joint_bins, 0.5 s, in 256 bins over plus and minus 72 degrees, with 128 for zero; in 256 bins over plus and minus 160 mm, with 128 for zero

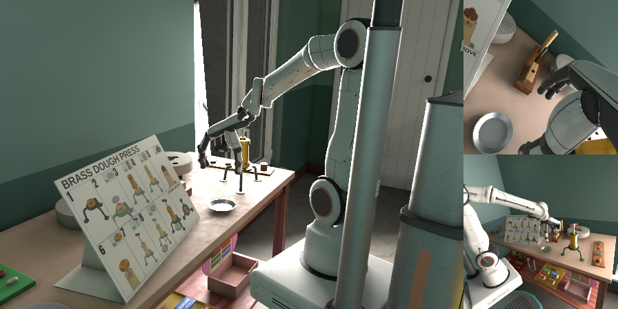R joints 18 -9 126 24 42 -69, 531 -53 134, 1 -1 -100, 96 29 1, 107, tips 21 2 177, 33 130 178, 9 130 178, -14 57 94, -30 56 85. Torso joints 360. Base. Camera -324 776 548, 66 -68 -30, -71 -70 2

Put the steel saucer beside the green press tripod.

125 127 147 151 117 103 200 128 128 128 128 128 128 128 128 128 128 128 128 128 128 128 128 128 128 128
